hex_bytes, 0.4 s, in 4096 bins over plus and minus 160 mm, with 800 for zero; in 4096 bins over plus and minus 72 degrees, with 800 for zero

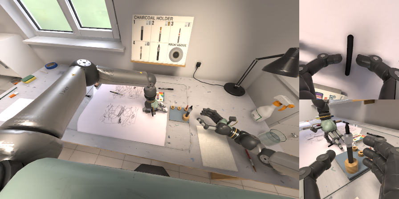R 313 521 304, -75 5 66, 66 2 75, 49, tips 0 -34 145, 23 33 147, 0 33 147, -23 33 147. L 18 648 413, 7 100 0, -99 7 -13, 22, tips 0 21 129, 23 -103 129, 0 -19 130, -23 -103 129. Base. Camera 652, 0 77 64, 100 0 0

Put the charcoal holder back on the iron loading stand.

8008008008008008009B38008008008008008008008008008008008007FE80982E800800800D38800800800800800800800800800800800800800800800
